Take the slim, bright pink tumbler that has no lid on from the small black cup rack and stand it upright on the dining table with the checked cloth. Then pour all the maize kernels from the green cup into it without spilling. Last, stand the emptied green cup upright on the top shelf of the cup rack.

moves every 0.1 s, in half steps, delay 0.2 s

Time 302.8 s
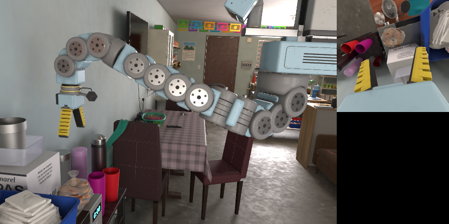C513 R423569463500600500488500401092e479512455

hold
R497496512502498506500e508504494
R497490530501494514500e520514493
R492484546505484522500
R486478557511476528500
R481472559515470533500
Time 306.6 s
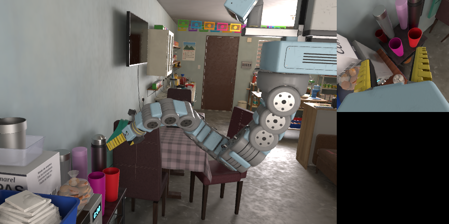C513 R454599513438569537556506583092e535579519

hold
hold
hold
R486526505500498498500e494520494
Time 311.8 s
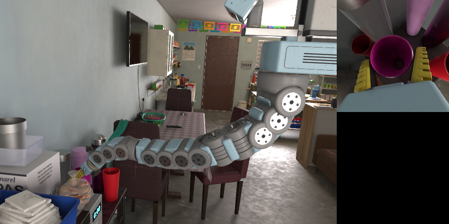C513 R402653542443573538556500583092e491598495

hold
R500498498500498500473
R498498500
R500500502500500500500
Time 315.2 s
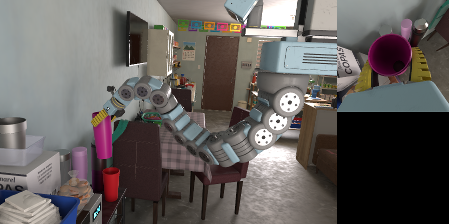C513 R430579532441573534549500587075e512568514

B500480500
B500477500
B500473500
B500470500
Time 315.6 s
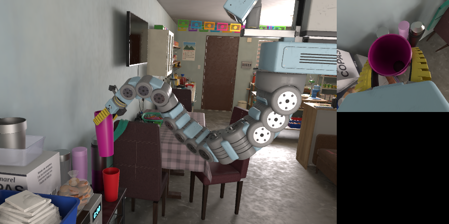C513 R431578537441573534549500587075e513568521

B500466500
B500463500
B500460500
B500457500
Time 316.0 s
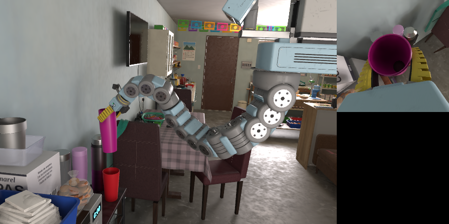C513 R433578552441573534549500587075e514568534

B501454500
B501451500
B500448500
B500445500
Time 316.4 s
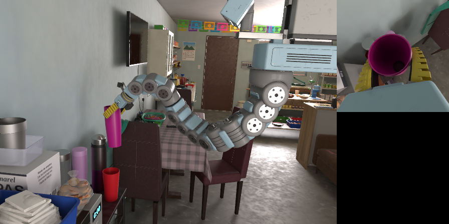C513 R435578570441573534549500587075e516568553

B500443500
B500441500
B500439500
B500436500
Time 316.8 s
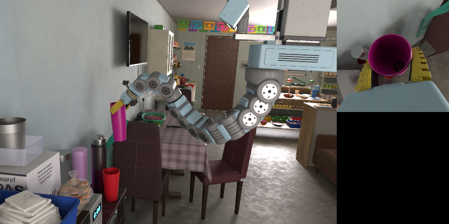C513 R437578594441573534549500587075e519568576

B500434500
B500432500
B500431500
B500430500
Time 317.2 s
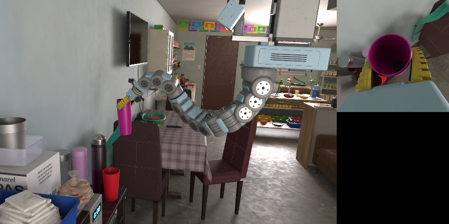C513 R441578622441573534549500587075e522568604

B501429500
B501427500
B500426500
B500425500
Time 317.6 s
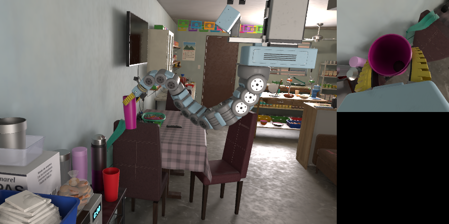C513 R444578653441573534549500587075e526568635

B500425500
B500425500
B500425500
B500425500
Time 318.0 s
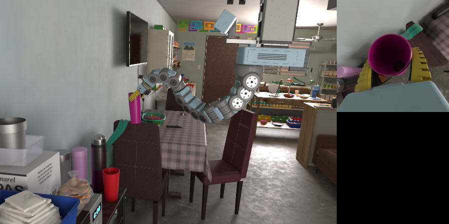C513 R447578682441573534549500587075e529568668

B500425500
B500425500
B501426500
B501427500
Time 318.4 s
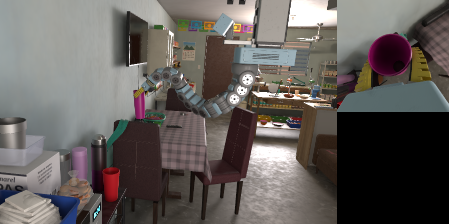C513 R451578714441573534549500587075e533568701

B500428500
B500429500
B500430500
B500432500
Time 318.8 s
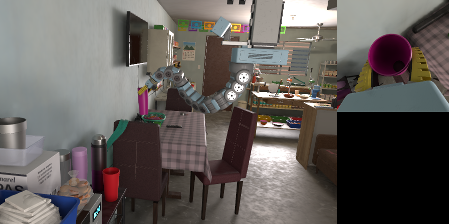C513 R455578751441573534549500587075e537568733

B500433500
B500435500
B500437500
B500440500
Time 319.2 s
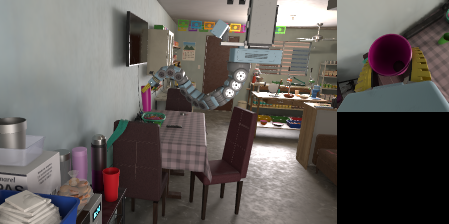C513 R459578781440573534549500587075e540568763

B501443500
B501445500
B500447500
B499449500
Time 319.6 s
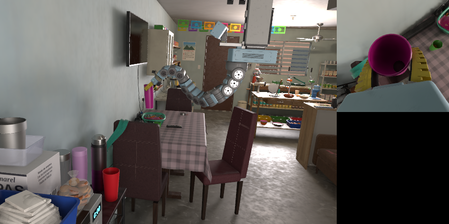C513 R462578807440573534549500587075e543568790

B500452500
B501456500
B500459500
B500462500
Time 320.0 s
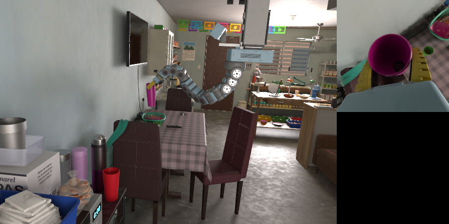C513 R464579830441573534549500587075e546568812

B500465500
B500469500
B500472500
B500476500
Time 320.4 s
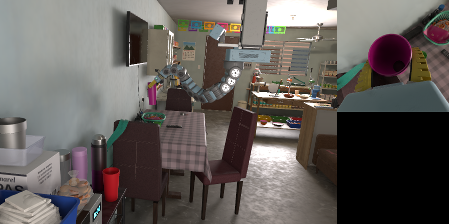C513 R466578845440573534549500587075e548568829

B500479500
B500483500
B500487500
B500490500
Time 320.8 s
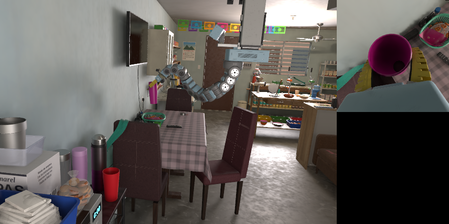C513 R467578857440573534549500587075e549568840

B500494500
hold
hold
hold
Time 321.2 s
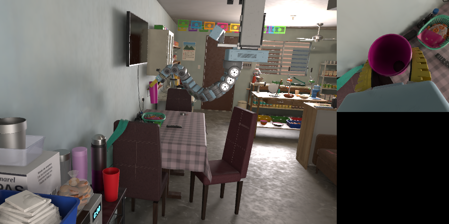C513 R468578862441573534549500587075e550568844

hold
R514518511500504500500
R529542525502506502500
R545560536502508502500
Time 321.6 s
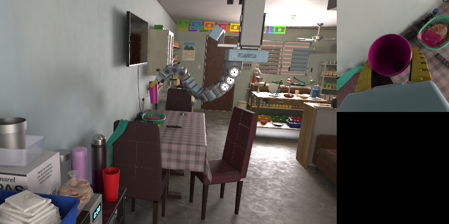C513 R468578862441573534549500587075e550568844

R550568542500510502500
R552576546500512502500
R552576544500512504500
R554576544500514502500
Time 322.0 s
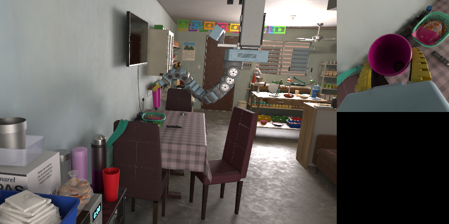C513 R477591869442571539555499583075e560577851

R554576546502514502500
R554574544502512502500e556564510
R556576544502512502500e554570504
R552572544502514502500e556552504
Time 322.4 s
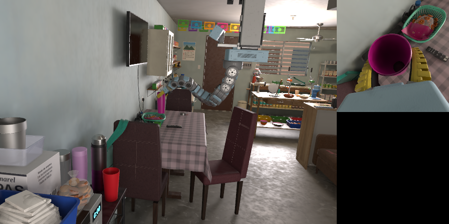C513 R488607879444569546563500577075e575589857

R554576544502514502500e560546505
R554574544502514502500
R552574542502514502500
R545558536502512502500
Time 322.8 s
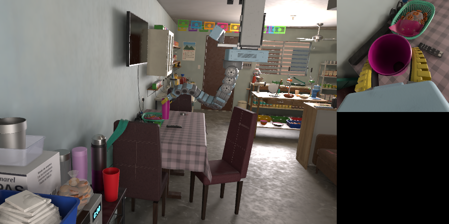C513 R499622887448568551570500571075e587602858

R533542525502508500500e528530495
R515520513500504500500e510520494
hold
hold
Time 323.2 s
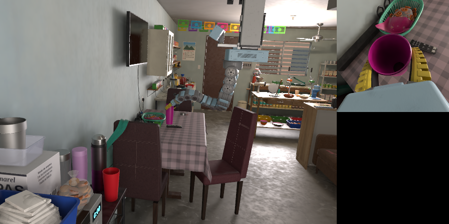C513 R509637896451566557576500565075e596610857

hold
R514514511502502500500
R531532523504506502500
R547550534506508504500
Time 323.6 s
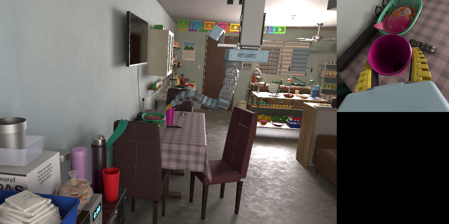C513 R510639897452566558577500564075e597611857

R549560536508506504500
R537564526506504502500
R518560511
R506548502500502500500
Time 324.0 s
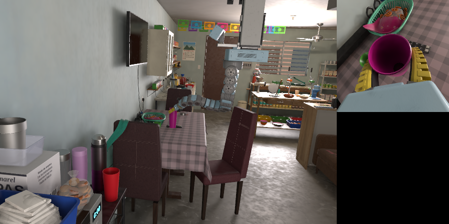C513 R519649903453562563580499560075e605616856

R500534500
R500520500
R500510500500500500515
R500502500
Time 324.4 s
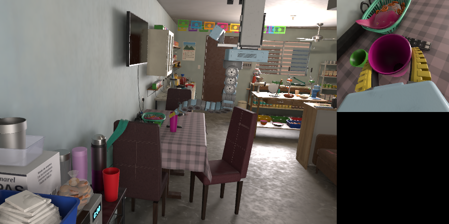C513 R521660905454562564581499559075e607622854

R500502498
hold
hold
hold
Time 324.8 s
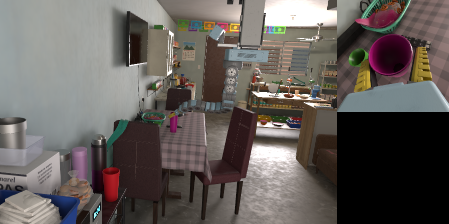C513 R521661905454562564581499559092e607622854

R511482486
R521460473e522486499
R530444463498500498500e528478497
R526436451
R509452436498496498500
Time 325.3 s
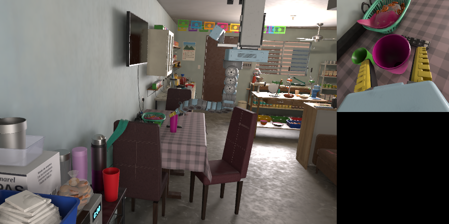C513 R523657902454561564581499559092e610621854

R481474423496492498500
R455490424496488496500
R435498429496486496500
R418502452494486496500
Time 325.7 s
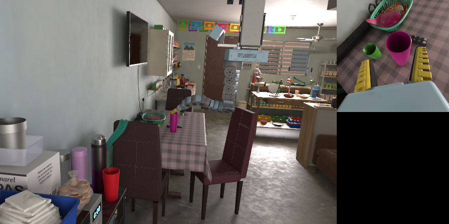C513 R526647890453562562579499561092e612617851

R409504476494486496500e422498495
R412518500494486496500e428504497
R426544509494488496500
R451566512496494498500
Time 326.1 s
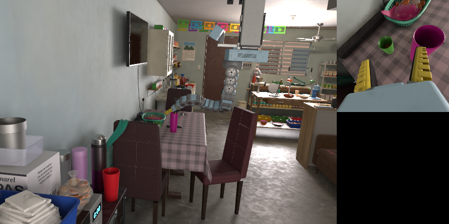C513 R510646878448566555573499569092e597616849

R476580509498496498500
R492576506498498498500
R496554504
R500528500500498500500
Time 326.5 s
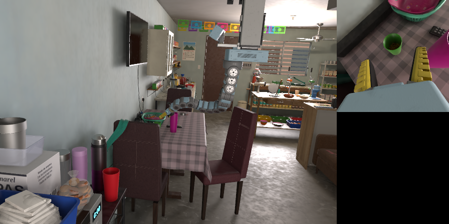C513 R496658880447570549568500574092e587620847

R502512500
hold
hold
R489518514
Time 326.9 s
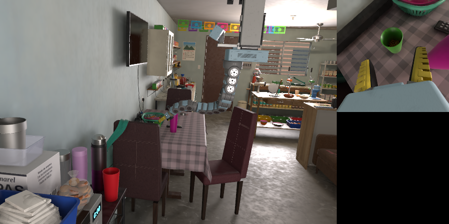C513 R494667880447570548567500574092e586623846

R475538527500502500500
R462552538e453530478
R458562544e441538471
R456556538e439522477
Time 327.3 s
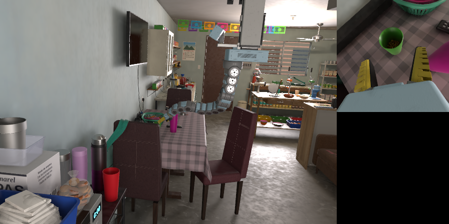C513 R491672883447571547567500574092e582625845

R465548531e445506484
R475536525
R479526517500500500500
R489516512
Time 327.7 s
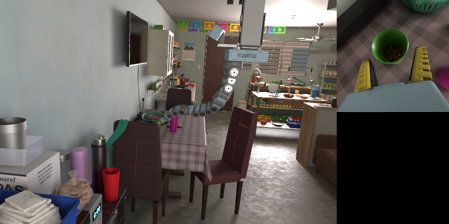C513 R483683891448571547567500574092e569629840

R496506506
hold
hold
hold
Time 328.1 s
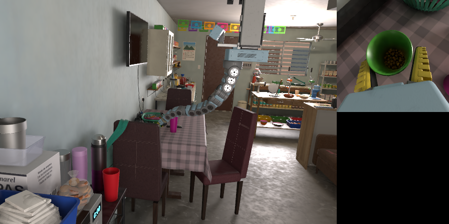C513 R480688895448571547567500574092e563628839

R500500502500500500460
R500500502500500500460
R500502502500500500461
R500502500
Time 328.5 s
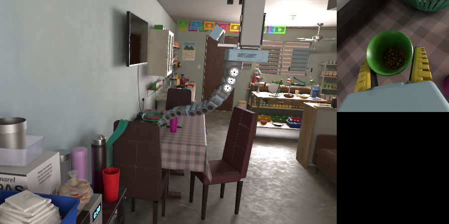C513 R479688895448571547567500574083e563628839

hold
hold
R500476498
R504450494500502500500
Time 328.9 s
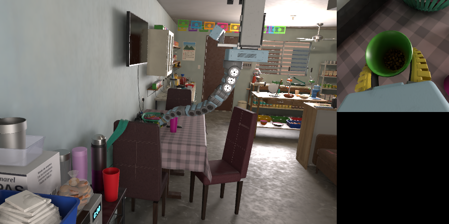C513 R479689895448571547567500574067e563628839

R519438481500506500500e539488514
R533438467500510502500e553474516
R544444458500510500500e557468518
R544444460500510500500e547474516
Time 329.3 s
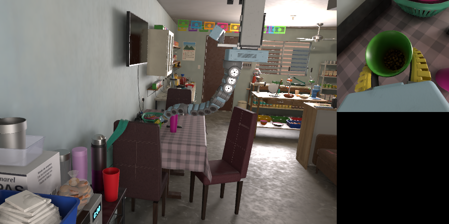C513 R481680893449571549569500573067e568627841

R548446460500512500500
R556446462498514498500
R561442469498514498500
R567444475498514498500
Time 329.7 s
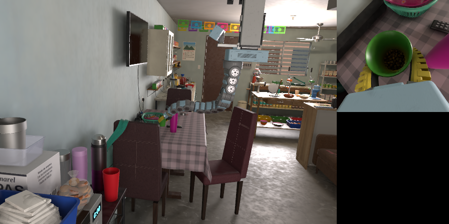C513 R492668883452570553575500567067e581622844

R569442479498514498500
R571440485500516498500
R569448489500514498500e534486501
R554460494500512498500
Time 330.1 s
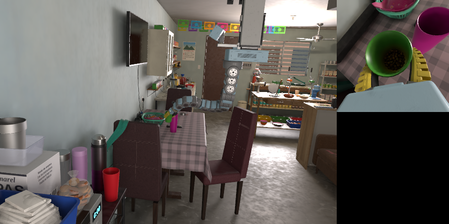C513 R509653876458570558581500558067e591616847

R534472499
R514486501500504500500
R504496500
hold
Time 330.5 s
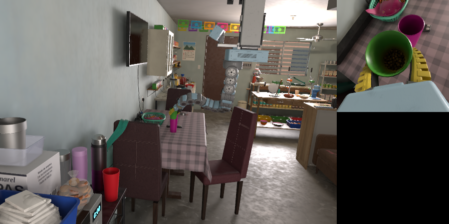C513 R520645874463570560585500553067e598614847

hold
hold
R496500502490504500500
R492500504480510501500
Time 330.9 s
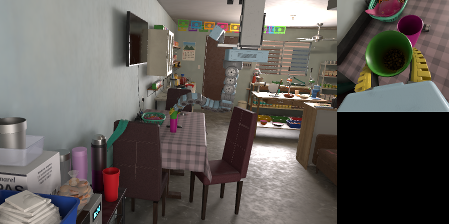C513 R520645874463570561585500552067e598614847

R488498505474512503500
R486498507470514503500e473488519
R486496509468514505500e477474533
R486494507468514507500e486468539
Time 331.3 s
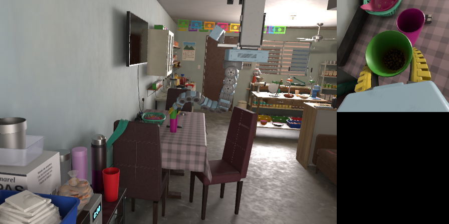C513 R518645875466579551589509545067e594614848

R488494509468514507500e492466542
R489496512468514507500e498466542
R489494514470516511500e504468540
R491494516468516511500e508474538
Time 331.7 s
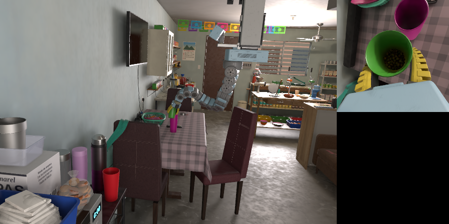C513 R515645878467588534592523531067e590607856

R493494516468514511500e507488532
R491494516469514513500e507500526
R493494516469514513500
R495492516471516513500
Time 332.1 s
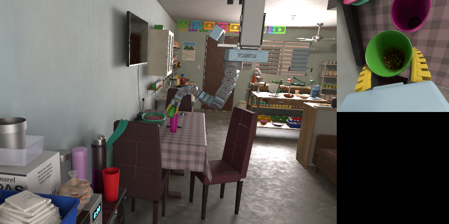C513 R513644881464592518593534515067e591602864

R497494516471516515500
R499496518469514517500
R499494520469514517500
R497492520471514517500
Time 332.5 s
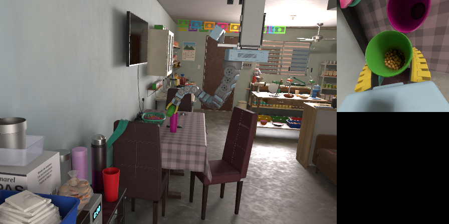C513 R512642884456590502590544495067e592604869

R499492518473514519500
R501492518473514519500
R501492514473514521500
R499490514473514521500
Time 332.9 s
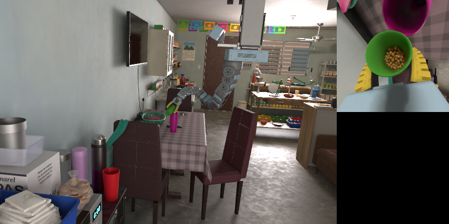C513 R511641888444582487582552475067e596608874

R501494512475512519500
R501494512479510517500
R504494508483508515500
R502494506485508515500
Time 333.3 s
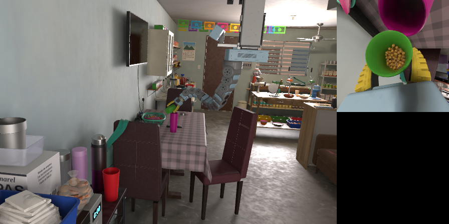C513 R511639891431569478571556457067e601613876

R502496508485508513500
R502496508487506511500
R502494506487506511500
R504496506487506511500
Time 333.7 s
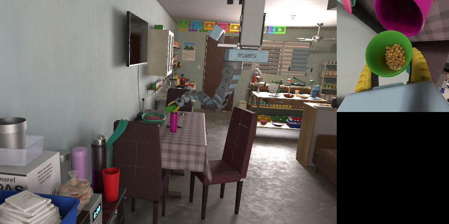C513 R512638893422557474560557445067e605617876

R504496508489506512500
R502496508489506512500
R502496506489506512500
R504496506489506512500
